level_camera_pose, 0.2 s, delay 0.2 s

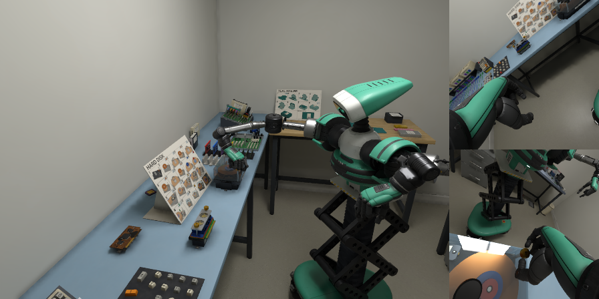R 55 655 1345, 0 100 0, 82 0 -57, 15, tips 17 26 106, 17 69 108, 6 43 74, -10 40 66, -22 39 60. L 437 538 748, 1 100 1, 97 -1 -24, 21, tips 15 -22 125, 15 -72 126, 7 -43 74, -10 -40 66, -21 -39 60. Base. Camera 762, -1 37 93, 100 2 0
R514664586500600500582500443015t500500500i500500500m500500500r500500500l500500500 L609635437501600501597499476021t500500500i500500500m500500500r500500500l500500500 B500500500

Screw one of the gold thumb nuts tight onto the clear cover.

R514664587500600500582500442015
